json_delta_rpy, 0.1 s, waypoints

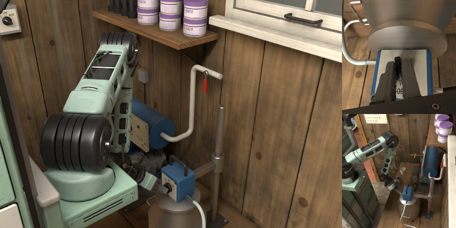R 552 21 324, 67 -17 -72, 0 97 -23, 10. Camera -17 -719 1140, 55 68 -49, 78 -63 0

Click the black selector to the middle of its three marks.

{"arm": {"position": {"x": 0.9, "y": -1.8, "z": -1.4}, "rotation": {"roll": 13.1, "pitch": 0.6, "yaw": 0.1}, "grip": 0.38}}
